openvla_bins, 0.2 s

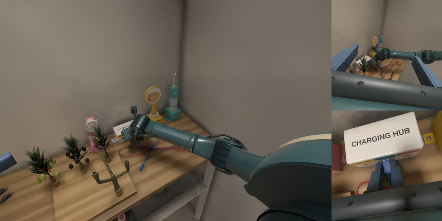R -156 118 763, -33 32 89, 85 -32 43, 15. L -279 52 252, 53 -45 72, 84 36 -40, 110. Base. Head -32 37. Camera 585, 0 -80 -60

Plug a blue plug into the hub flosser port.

126 126 131 128 128 128 0 128 128 128 128 128 128 255 128 128 128 128 128
